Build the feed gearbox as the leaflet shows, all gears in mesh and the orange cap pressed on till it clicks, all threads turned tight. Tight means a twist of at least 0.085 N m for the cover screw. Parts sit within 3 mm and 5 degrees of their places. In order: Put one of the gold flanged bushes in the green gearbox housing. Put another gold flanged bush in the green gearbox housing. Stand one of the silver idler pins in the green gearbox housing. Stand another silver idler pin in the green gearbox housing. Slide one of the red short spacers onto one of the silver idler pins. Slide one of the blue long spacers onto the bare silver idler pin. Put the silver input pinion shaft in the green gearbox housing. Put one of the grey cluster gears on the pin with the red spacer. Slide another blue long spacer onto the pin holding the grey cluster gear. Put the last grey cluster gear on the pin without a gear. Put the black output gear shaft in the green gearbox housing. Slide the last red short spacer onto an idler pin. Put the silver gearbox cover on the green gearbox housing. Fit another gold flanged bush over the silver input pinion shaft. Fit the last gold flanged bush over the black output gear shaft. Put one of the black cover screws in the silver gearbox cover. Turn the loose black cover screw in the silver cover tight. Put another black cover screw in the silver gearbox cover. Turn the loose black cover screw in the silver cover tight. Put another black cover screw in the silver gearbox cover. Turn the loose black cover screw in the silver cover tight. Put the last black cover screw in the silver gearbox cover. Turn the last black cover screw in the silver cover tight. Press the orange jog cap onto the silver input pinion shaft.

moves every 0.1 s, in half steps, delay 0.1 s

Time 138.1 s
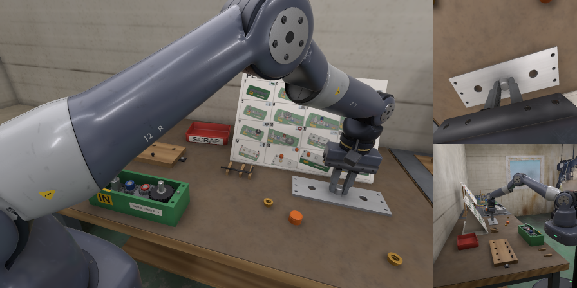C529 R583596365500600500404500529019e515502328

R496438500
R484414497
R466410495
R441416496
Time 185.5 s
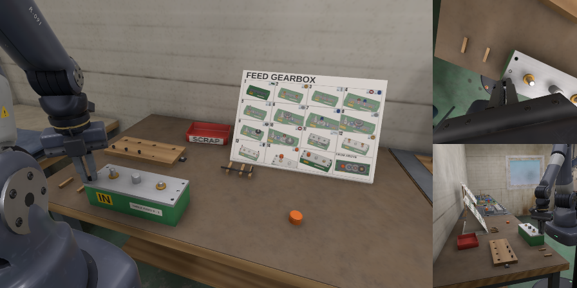C529 R429581353500600500591499542009e437450309

hold
hold
R502500499501474502500
R502500499500430500500
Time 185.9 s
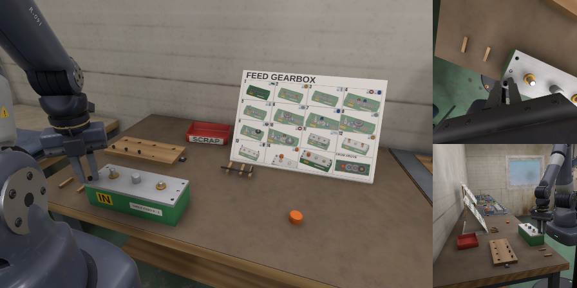C529 R428581353500600500591500541017e437450310

R502498499502400499500
R500498500502390499500
R502500499500390500500
R502500499500390500500
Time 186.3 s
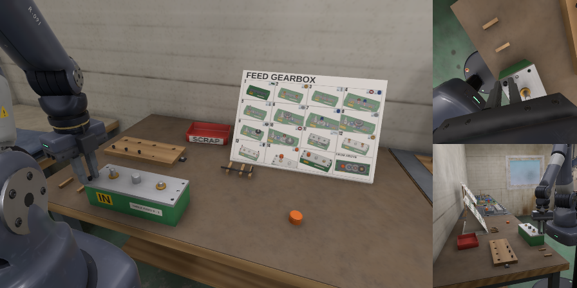C529 R428581353500600500536499593017e437450309

R500500500500390500500
R499498498500392500500
R502498499500390500500
R502500499500390500500
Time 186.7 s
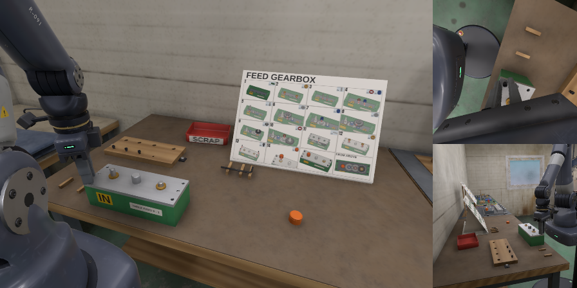C529 R428581353500600500456500590017e437450309

R502500499499390498500
R502500499499390498500
R500498500500390500500
R500498500500390500500
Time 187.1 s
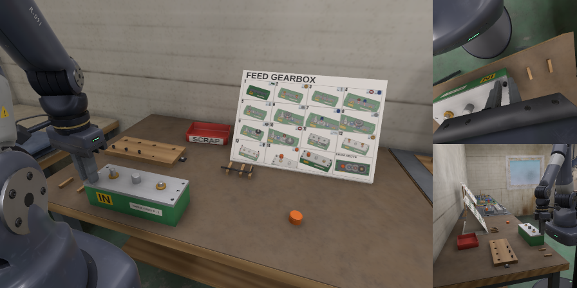C529 R429581353500600500404500527017e437450310

R502500499500390500500
R502500499500390500500
R502500499500390500500
R500498500500392500500
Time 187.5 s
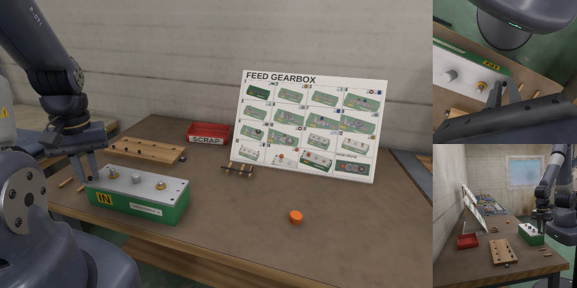C529 R429581353500600500416500446017e437450310

R500498500500392500500
R502500499502388499500
R501500497502390499500
R501500497500390500500
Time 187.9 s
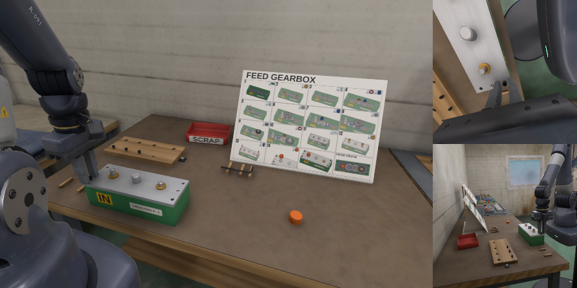C529 R429581353500600500483500401017e437450309

R502500499500390500500
R502500499500390500500
R502498499500390500500
R500498500500390500500
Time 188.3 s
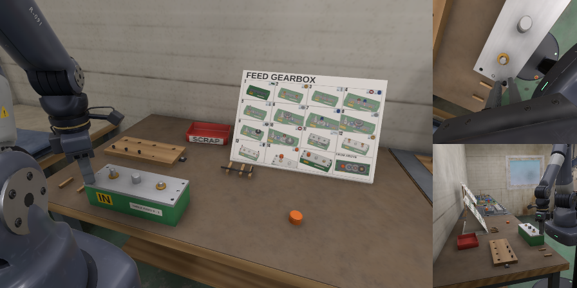C529 R429581353500600500553500416017e437450309

R500500500502416499483
R502500499502460499500
R502498499500490500500
hold
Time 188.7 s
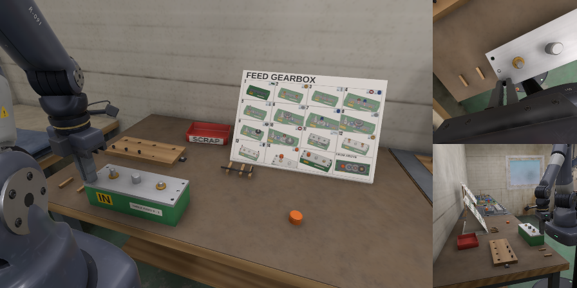C529 R429581353500600500592500460009e437450309

R500498500500526500500
R500498500500570500500
R500498500500600500500
R502498499500608500500
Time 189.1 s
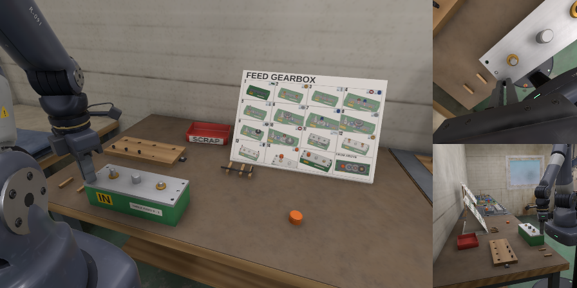C529 R428581353500600500573500431009e437450309

R502498499500610500500
R502498499500610500500
R501498497501610502500
R501498497501610502500
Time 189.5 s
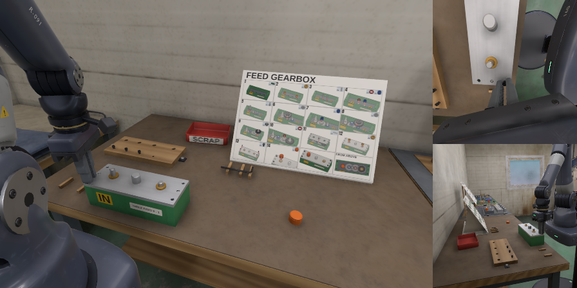C529 R428581353500600500498500400009e437450309

R501498497500610500500
R501498497498608501500
R501498497498608501500
R501498497498612501500
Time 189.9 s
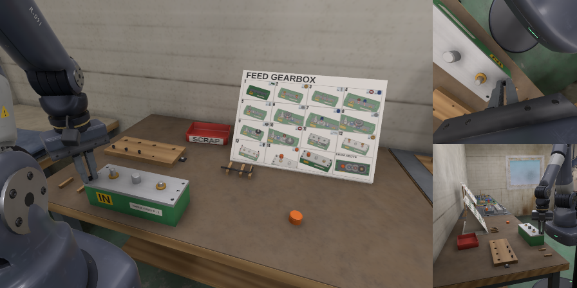C529 R428581353500600500425500434009e437450309

R500498496501612502500
R500498496501610502500
R500498496498608501500
R500498496498610501500
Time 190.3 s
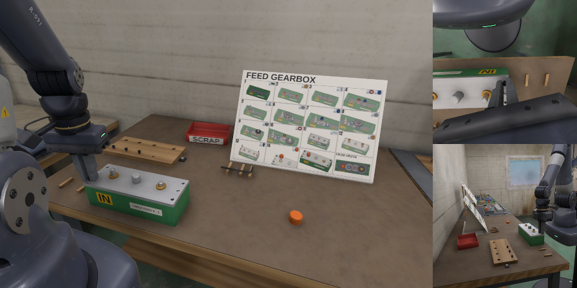C529 R429581353500600501400500502009e437450309

R499498496499610503500
R499498496501610502500
R499498496501610502500
R499498496499610503500
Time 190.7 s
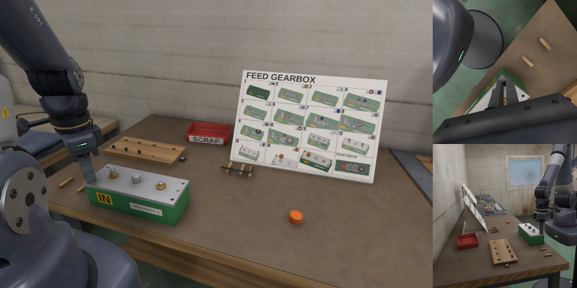C529 R429581353501600501443500582009e437450309

R499498498499608503500
R499498498500610500500
R499498498500610500500
R499498498501610502500
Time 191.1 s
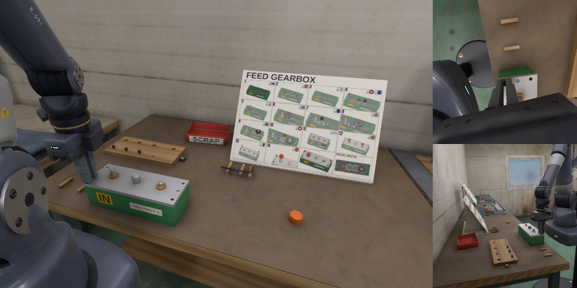C529 R429581353501600500523500597009e437450310

R499498498501610502500
R499498498501608502500
R499498498501586502500
R499498498500540500500
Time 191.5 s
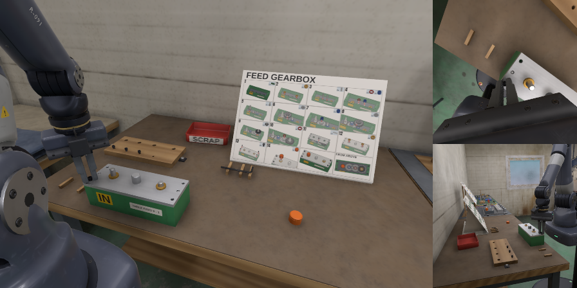C529 R429582353500600500586500551009e437450309

R499498498498510501500
hold
hold
R499498498500498500510
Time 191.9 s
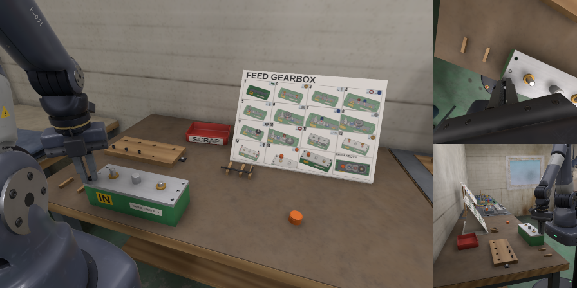C529 R429582353500600500591500541009e437450310

R499498498500498500508
hold
hold
R502500499500474500500
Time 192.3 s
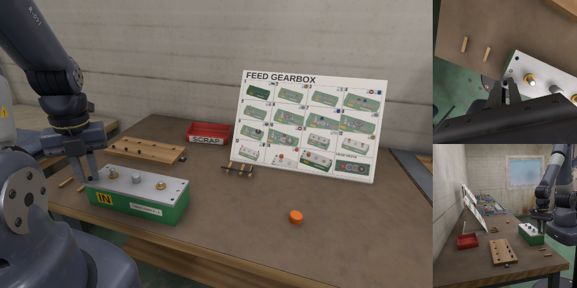C529 R428581353500600500591500542017e437450309

R502500499500430500500
R500500500500402500500
R500500500500392500500
R502500499500390500500
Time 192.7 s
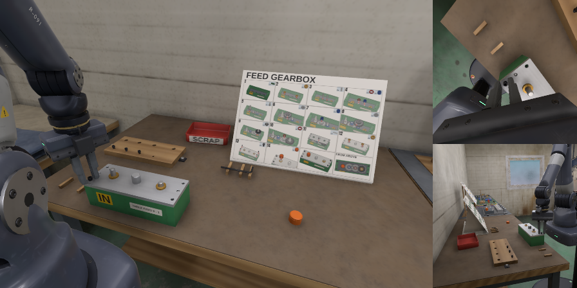C529 R428581353500600500556500583017e437450310

R502498499500388500500
R502498499500390500500
R502500499500392500500
R502500499500388500500
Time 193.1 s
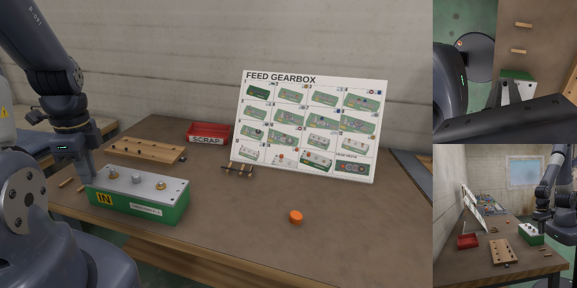C529 R429581353500600500476500597017e437450309

R500498500500390500500
R499498498500392500500
R501500497500390500500
R502500499500390500500
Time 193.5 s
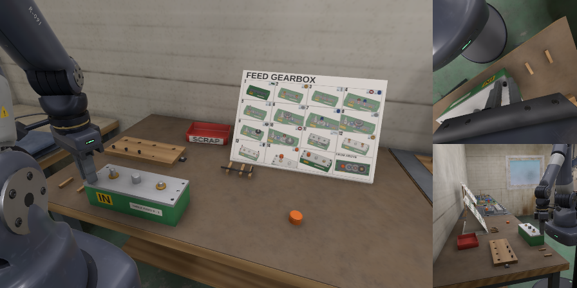C529 R428581353500600500412500547017e437450309

R502500499500388500500
R502500499500390500500
R502498499500392500500
R500498500502390499500
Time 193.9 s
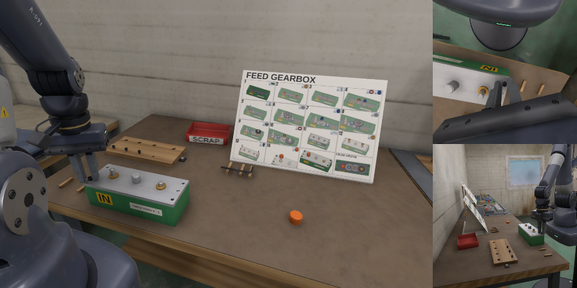C529 R429581353500600500406500465017e437450309

R500500500502390499500
R502500499499390498500
R502498499499390498500
R500498500500390500500
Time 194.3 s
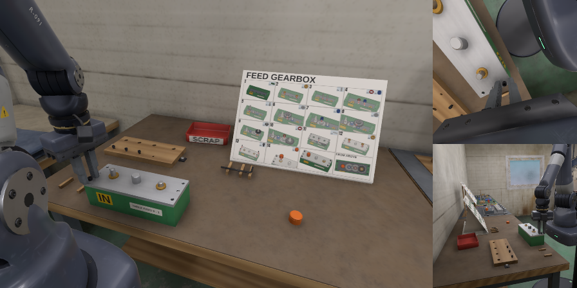C529 R429581353500600500463500407017e437450309

R500500500500390500500
R502500499500392500500
R502500499502390499500
R502498499502390499500
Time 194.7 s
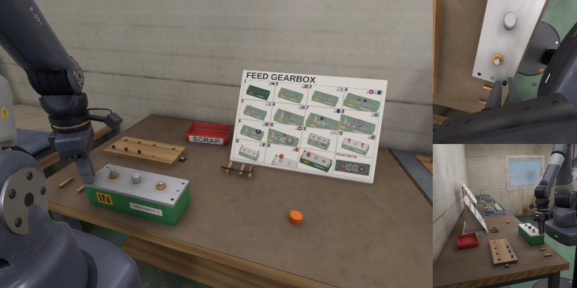C529 R428581353500600500544500410017e437450310

R501498497500390500500
R501500497500416500483
R500500500500460500500
hold
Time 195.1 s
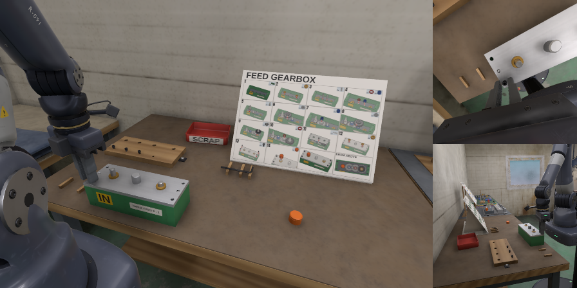C529 R428581353500600500591500459011e437450309

hold
hold
hold
R500500500500524500500
R500500500500568500500
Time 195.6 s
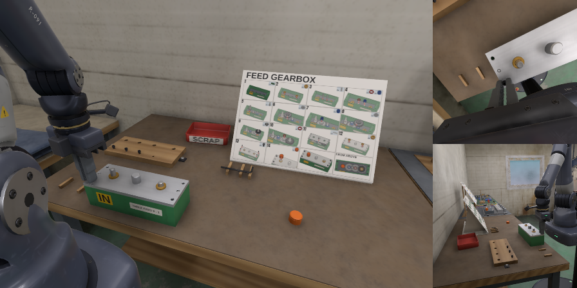C529 R429581353500600500591500458009e437450309

R500500500501600502500
R502500499501608502500
R502500499500610500500
R502500499500610500500
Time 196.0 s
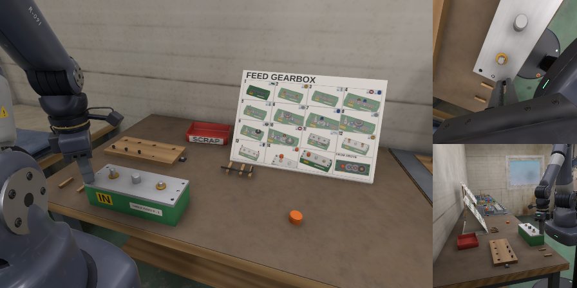C529 R428581353500600500539500408009e437450309

R502500499500612500500
R501500497498610501500
R501500497499610503500
R501500497501610502500
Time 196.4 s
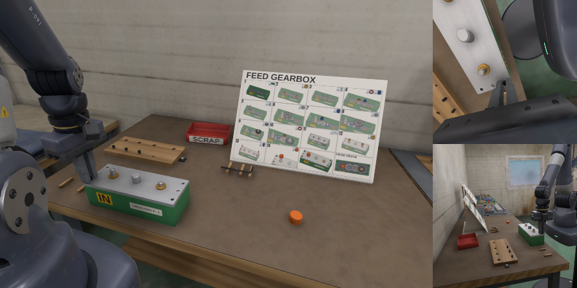C529 R428581353500600500458500409009e437450309

R501500497500610500500
R500500496498610501500
R500500496499610503500
R500500496499608503500
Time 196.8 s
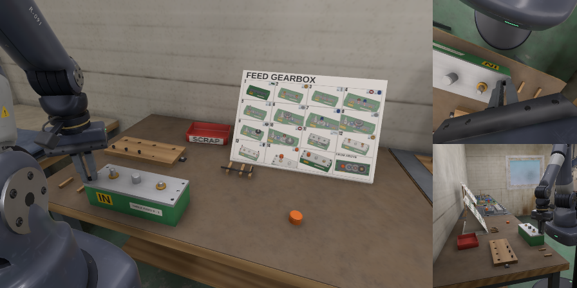C529 R429581353500600501404501471009e437450309

R500500496498610501500
R500500496498610501500
R499500496499612503500
R499500496501610502500
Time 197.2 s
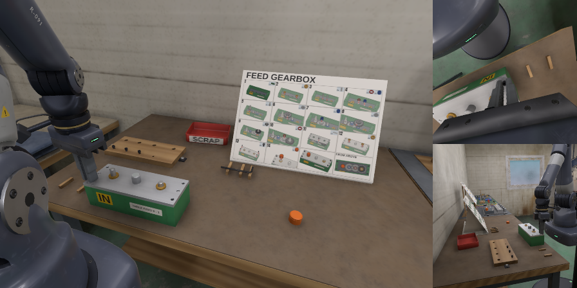C529 R429581353501600500414500552009e437450310

R499500496501610502500
R499500496499608503500
R499500496499610503500
R499500498498610501500
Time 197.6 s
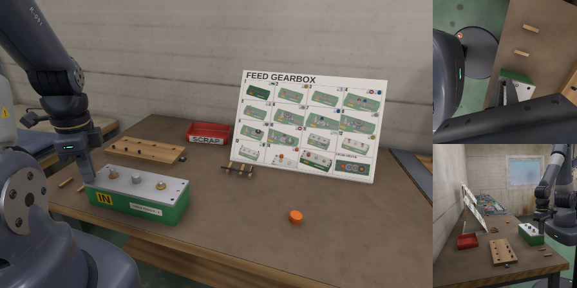C529 R429581353500600500480500598009e437450309

R499500498500612500500
R499500498501610502500
R499500498501608502500
R499500498501610502500
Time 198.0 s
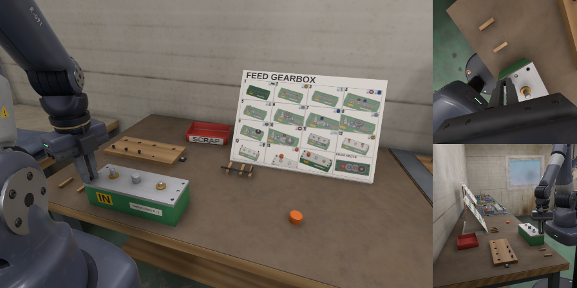C529 R429581353500600500560500580009e437450309

R499500498500586500500
R499500498500542500500
hold
hold
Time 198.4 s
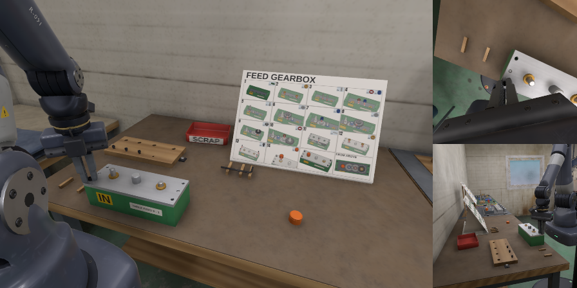C529 R429581353500600500591499541009e437450309

R499500498500498500510
R499500498500498500508
hold
hold
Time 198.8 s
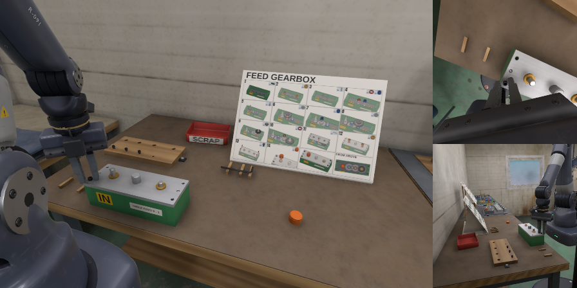C529 R428582353501600500591499542017e437450309

R502498499501492502500
R500498500500454500500
R500500500500414500500
R502500499500396500500
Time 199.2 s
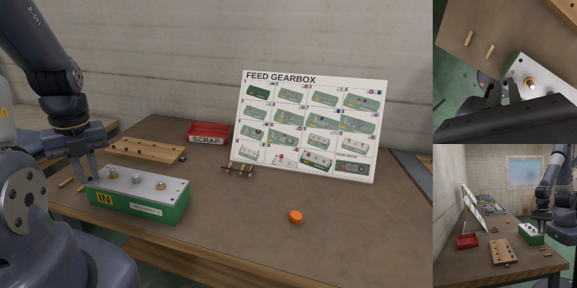C529 R428581353500600500578500563017e437450309

R502498499500392500500
R502498499500390500500
R500500500500392500500
R502500499500390500500
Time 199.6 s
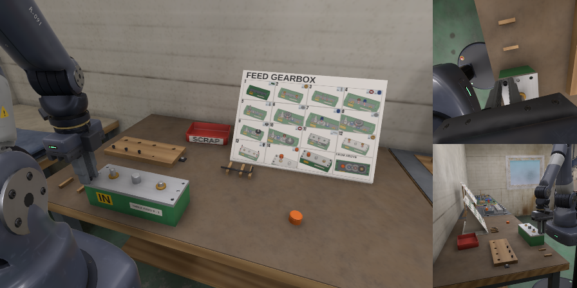C529 R429581353500600500507500600017e437450309

R502500499500390500500
R502498499500390500500
R500498500502392499500
R500500500502392499500
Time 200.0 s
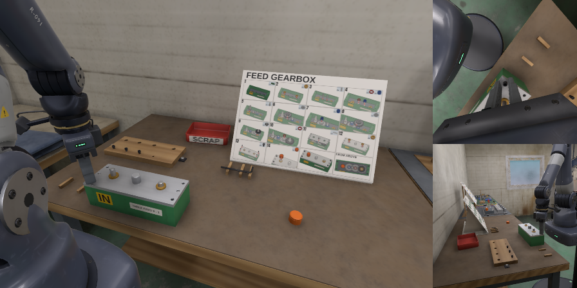C529 R429581353500600500431500573017e437450309

R502500499499390498500
R502500499499390498500
R500500500500392500500
R501500497500392500500
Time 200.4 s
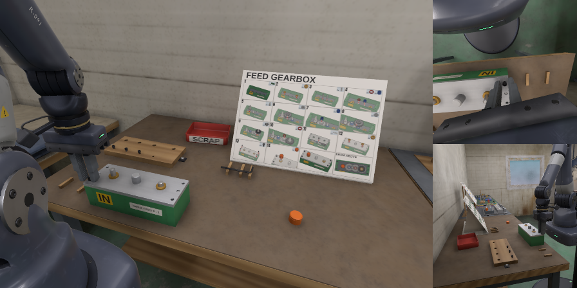C529 R428581353500600500400500498017e437450309

R502498499500390500500
R502498499500390500500
R500500500500392500500
R500500500500390500500
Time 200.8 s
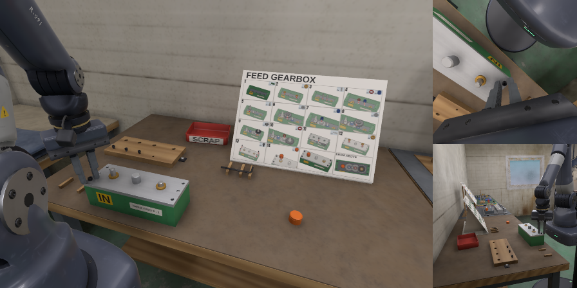C529 R429581353500600500434500425017e437450309

R502498499502390499500
R502498499502392499500
R501500497500390500500
R502500499499390498500
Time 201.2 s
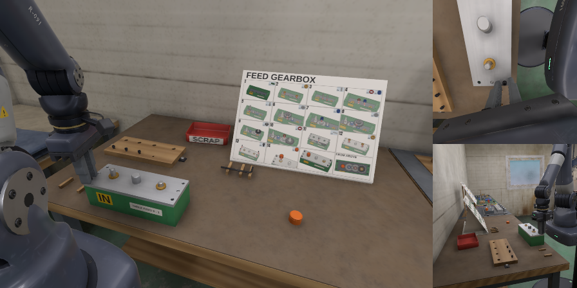C529 R428581353500600500510500401017e437450309

R502500499500390500500
R500500500500392500500
R500498500502392499500
R502498499502390499500
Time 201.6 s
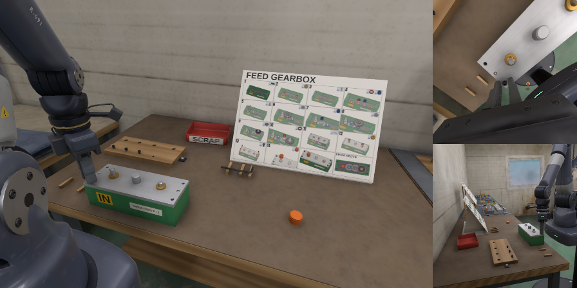C529 R428581353500600500581500441017e437450310

R501500497500400500483
R502500499500438500500
hold
hold
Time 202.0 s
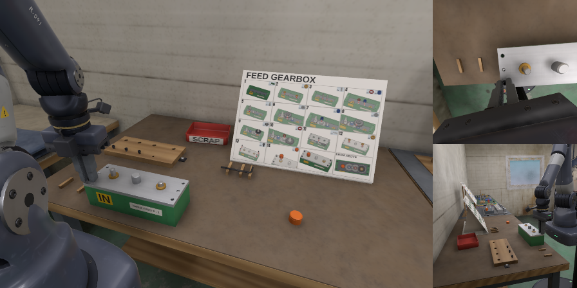C529 R429581353500600500600500496009e437450309

R500498500500508500500
R500498500500546500500
R500500500500588500500
R500500500500604500500
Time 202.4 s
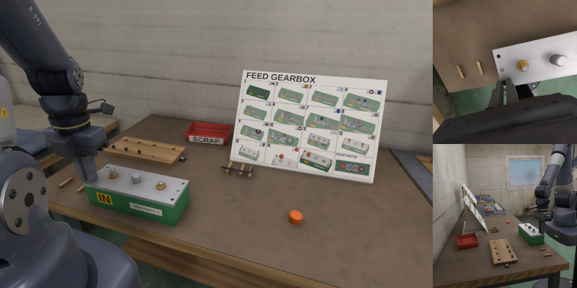C529 R429581353500600500596500472009e437450309

R500500500501608502500
R502500499501610502500
R502500499500610500500
R502500499500610500500
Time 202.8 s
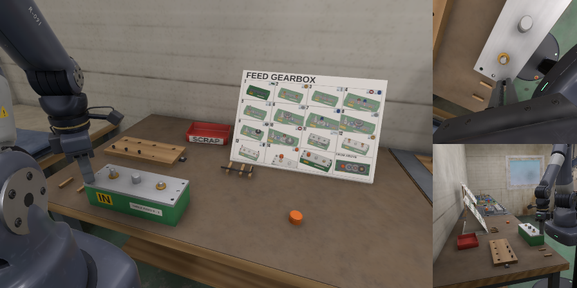C529 R428581353500600500545500411009e437450309

R502500499498608501500
R502500499498608501500
R501500497500610500500
R501500497500608500500
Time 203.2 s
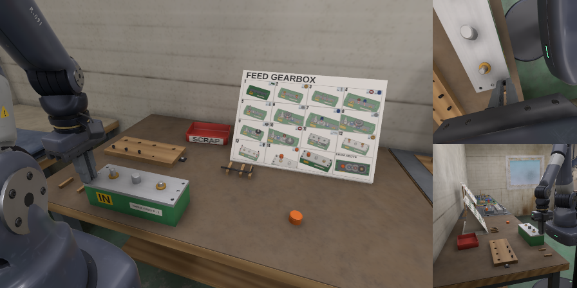C529 R428581353500600500464500407009e437450310

R501500497501608502500
R501500497501608502500
R500500496498610501500
R500500496498610501500
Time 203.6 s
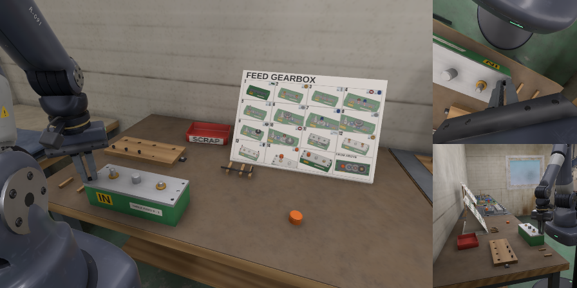C529 R429581353500600501407501463009e437450309

R500500496499610503500
R500500496499608503500
R500500496499608503500
R499500496498610501500
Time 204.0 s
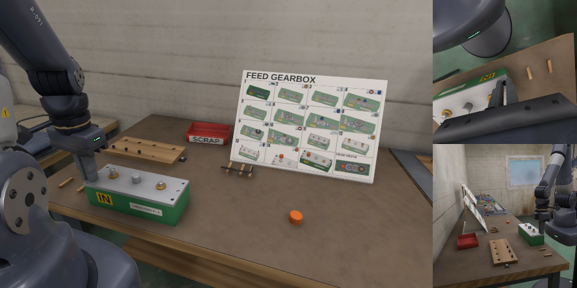C529 R429581353500600500406500534009e437450310

R499500496498610501500
R499500496501608502500
R499500496501608502500
R497500497501610502500
